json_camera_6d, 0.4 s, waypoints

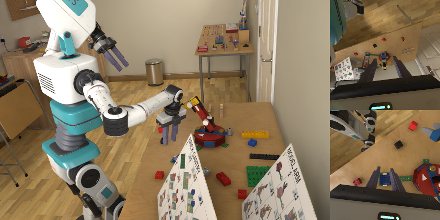R 20 138 1390, -5 79 61, 80 -33 50, 36. L -219 -226 1588, 63 77 10, 38 -42 83, 60. Base. Camera 1607, -10 -90 -42
{"right": {"position": [0.020, 0.138, 1.390], "rotation": [-0.594, -0.517, 0.617, 0.803, -0.328, 0.497], "gripper": 0.036}, "left": {"position": [-0.219, -0.226, 1.588], "rotation": [-0.680, 0.481, 0.553, 0.377, -0.418, 0.827], "gripper": 0.060}, "base": [0.000, 0.000, 0.000]}

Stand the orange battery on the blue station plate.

{"right": {"position": [-0.041, 0.039, 1.480], "rotation": [-0.344, -0.600, 0.722, 0.939, -0.230, 0.256], "gripper": 0.036}, "left": {"position": [-0.219, -0.226, 1.588], "rotation": [-0.680, 0.481, 0.553, 0.376, -0.418, 0.827], "gripper": 0.060}, "base": [0.000, 0.000, 0.000]}
